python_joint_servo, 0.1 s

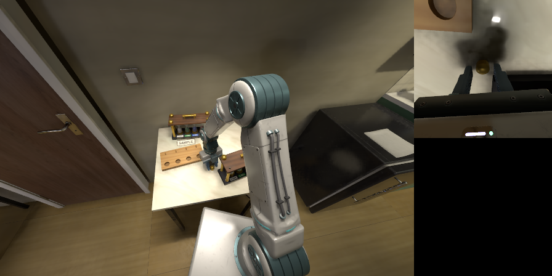R joints -30 33 6 118 -7 40 2, 392 225 24, -14 -12 -98, 63 -78 0, 38. Torso joints 503. Base. Head 13 48. Camera 1 168 693, 65 15 -74, 22 -98 0
arm.servo_j([-0.517, 0.579, 0.107, 2.058, -0.118, 0.694, 0.030])
arm.gripper.move(0.038)
torso.move(0.503)
base.move(0.000, 0.000, 0.000)
head.move(0.219, 0.836)

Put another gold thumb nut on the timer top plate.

arm.servo_j([-0.519, 0.594, 0.105, 2.059, -0.120, 0.676, 0.033])
